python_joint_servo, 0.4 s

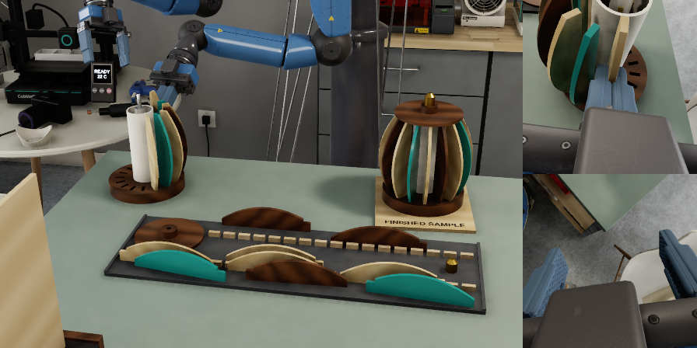R joints -15 23 94 32 -104 -95, 549 23 1071, 3 53 -85, 85 43 31, 94. L joints -22 -10 111 -54 -81 70, 476 247 1007, 55 64 -54, 76 -65 0, 5. Torso joints 802. Base. Camera 755 1780 1593, -28 -85 -43, -94 33 -2
right.servo_j([-0.255, 0.406, 1.640, 0.550, -1.812, -1.666])
right.gripper.move(0.094)
left.servo_j([-0.387, -0.167, 1.931, -0.943, -1.411, 1.227])
left.gripper.move(0.005)
torso.move(0.802)
base.move(0.000, 0.000, 0.000)

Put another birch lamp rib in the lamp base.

left.servo_j([-0.387, -0.169, 1.901, -0.946, -1.392, 1.253])
left.gripper.move(0.000)
